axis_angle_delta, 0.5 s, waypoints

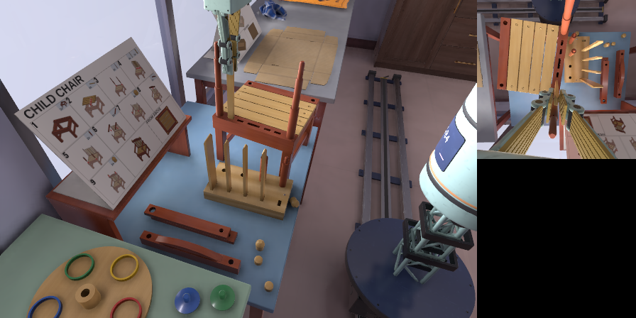R 777 3 406, 0 0 -100, 14 99 0, 15. Base. Camera 479 778 819, 24 -68 -70, -94 -33 0

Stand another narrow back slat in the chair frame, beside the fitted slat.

position: -0.2 0.2 5.3; rotation: 0.19 -0.77 -0.61 0.8; gripper: 2.4
